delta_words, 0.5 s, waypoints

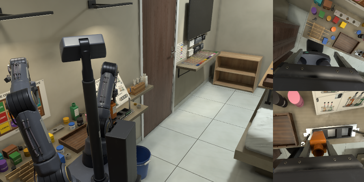R -210 826 1575, 0 100 0, 59 0 81, 49. L -566 552 1056, 0 100 0, 31 0 95, 110. Base. Camera 982, -1 41 91, 100 2 0

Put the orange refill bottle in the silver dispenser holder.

R right 1 down 7 near 1 close 10 L right 0 tipaway 0 B500500500
